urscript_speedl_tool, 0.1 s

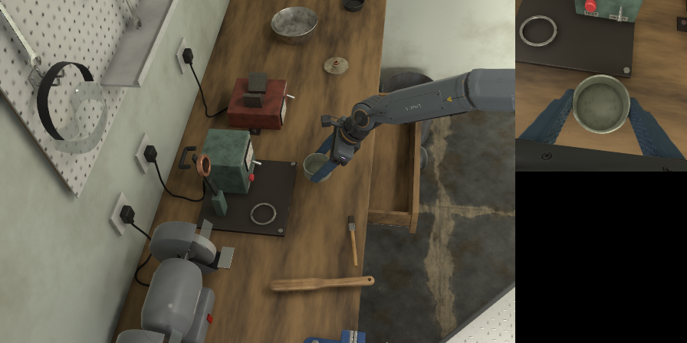R -1 1277 979, -52 85 9, 19 1 98, 79. Camera 1510, -11 79 60, 99 14 0

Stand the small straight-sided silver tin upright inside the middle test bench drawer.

speedl(in_tool([-0.168, 0.087, -0.126, 0.00, 0.00, 0.00]), a=5)
rq_move(131)
